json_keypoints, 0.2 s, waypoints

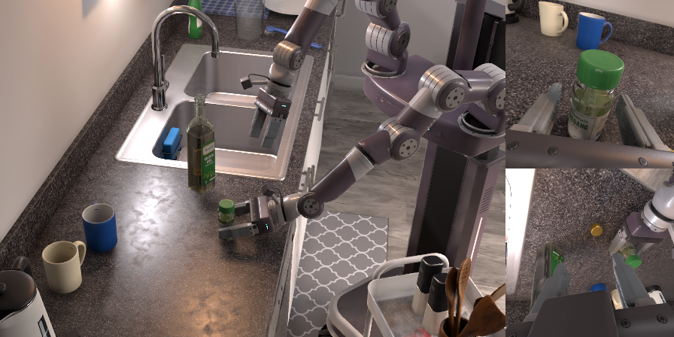R 565 -111 191, 39 6 -92, 14 98 12, 59. L 739 -22 44, 83 -51 -23, -52 -85 -1, 72. Camera 1500 1155 1189, -48 -67 -57, -82 57 2
{"right": {"points": [518.2, -117.8, 300.8, 560.1, -149.5, 185.9, 570.8, -72.0, 195.5]}, "left": {"points": [639.2, 39.0, 72.4, 714.8, -61.0, 44.2, 762.8, 17.3, 44.7]}}

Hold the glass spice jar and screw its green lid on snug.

{"right": {"points": [518.4, -117.4, 301.5, 560.3, -149.0, 186.7, 571.0, -71.5, 196.2]}, "left": {"points": [639.2, 38.6, 72.4, 725.5, -44.2, 44.9, 752.5, 0.0, 45.5]}}
